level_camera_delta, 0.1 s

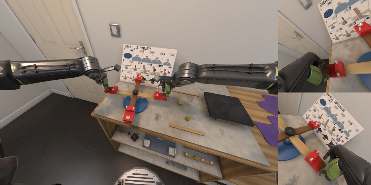R 152 379 392, 0 100 -1, -8 1 100, 19, tips 15 22 124, 15 71 125, 6 43 72, -10 40 63, -22 40 56. L -201 375 440, 0 100 0, 25 0 -97, 6, tips 15 -34 123, 15 -66 125, 7 -44 71, -10 -40 63, -21 -39 57. Base. Head 3 44. Camera 512, 0 69 72, 100 0 0

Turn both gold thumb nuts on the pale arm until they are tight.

R501500501501457501499t500500500m500500502r500500502l500500501 L503500499500545499494t502489497i503516495m500500497r500500497l501500498 B500500500
